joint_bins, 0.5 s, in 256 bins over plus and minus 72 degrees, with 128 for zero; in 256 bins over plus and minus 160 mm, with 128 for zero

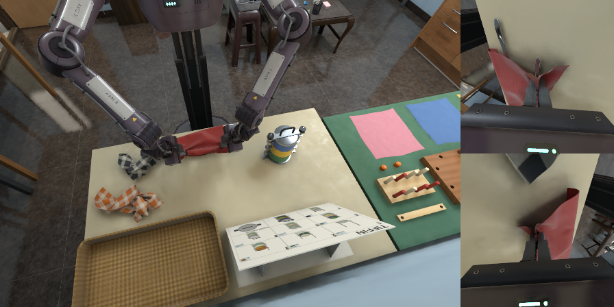R joints 76 27 -125 71 -45 29 -126, 419 -128 31, -35 34 -87, -93 1 38, 2. L joints 74 18 -122 68 -46 27 -121, 420 57 32, -35 -33 -87, 93 0 -37, 2. Torso joints 845. Base. Camera 935 -48 844, -49 13 -86, 24 97 1

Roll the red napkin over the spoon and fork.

129 132 129 135 130 122 128 0 130 132 129 135 130 121 129 0 128 128 128 128
